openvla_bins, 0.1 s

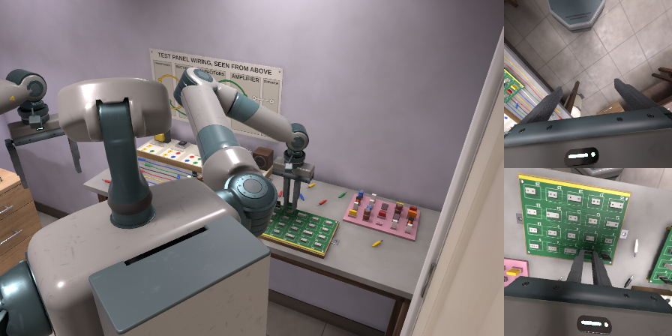R 131 127 1330, -2 86 51, -90 -24 36, 19. L -558 20 1083, -2 86 51, -80 30 -53, 128. Base. Camera 837, 2 -86 -51

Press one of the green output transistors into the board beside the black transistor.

128 132 130 128 128 128 0 128 128 128 128 128 128 255 128 128 128
